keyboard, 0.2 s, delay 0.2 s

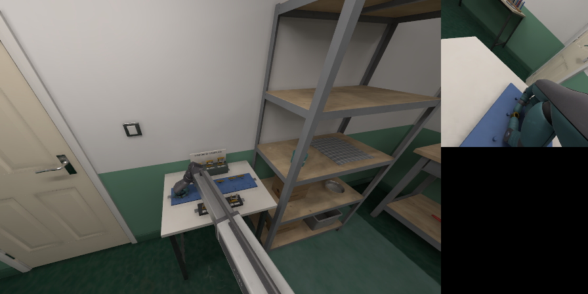R -248 779 624, 0 100 1, -94 1 -35, 0, tips 17 36 104, 19 58 103, 7 32 79, -8 30 71, -16 30 62. Base. Camera 783, 0 53 85, 100 0 0

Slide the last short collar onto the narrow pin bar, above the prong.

> d2 r19 s1 e1 middle 0 0 -2 ring 0 0 -2 little 0 2 -2
